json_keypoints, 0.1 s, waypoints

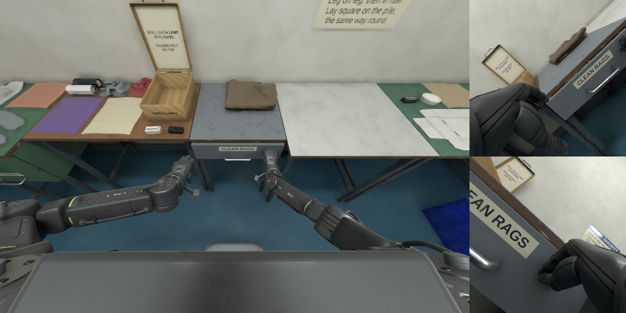R 607 -158 706, 77 4 -64, 64 3 77, 0, tips 12 34 104, 18 41 105, 4 40 104, -11 42 102, -23 44 91. L 423 171 837, 33 -2 -94, -94 6 -33, 70, tips 13 2 104, 18 -81 105, 3 -81 105, -11 -81 102, -23 -79 90. Base. Head 0 56. Camera 123 0 1388, 56 0 -83, 0 -100 0
{"right": {"points": [514.7, -162.3, 782.7, 600.1, -158.3, 697.9, 612.9, -157.7, 713.2], "thumb": [12.4, 33.8, 104.2], "index": [18.1, 41.4, 105.3], "middle": [3.7, 39.5, 104.3], "ring": [-11.0, 42.3, 102.4], "little": [-23.0, 43.7, 91.5]}, "left": {"points": [383.9, 173.3, 950.2, 380.5, 173.6, 822.0, 465.7, 168.5, 851.6], "thumb": [12.6, 2.2, 104.4], "index": [17.6, -80.8, 105.3], "middle": [3.1, -80.6, 105.4], "ring": [-10.8, -81.2, 102.1], "little": [-22.8, -78.9, 90.2]}, "base": [0.0, 0.0, 0.000], "head": [-0.003, 0.978]}

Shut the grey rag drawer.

{"right": {"points": [528.4, -162.6, 782.6, 613.9, -158.5, 697.9, 627.0, -157.9, 713.6], "thumb": [13.1, 38.2, 102.9], "index": [17.0, 39.7, 104.7], "middle": [3.9, 39.6, 104.5], "ring": [-11.0, 42.2, 102.4], "little": [-22.6, 44.2, 91.5]}, "left": {"points": [384.5, 173.3, 950.7, 381.1, 173.6, 822.5, 466.2, 168.5, 852.0], "thumb": [12.7, 2.1, 104.4], "index": [17.6, -81.0, 105.3], "middle": [3.1, -80.4, 105.4], "ring": [-10.8, -81.4, 102.1], "little": [-23.4, -81.0, 89.4]}, "base": [0.0, 0.7, 0.000], "head": [-0.005, 0.978]}
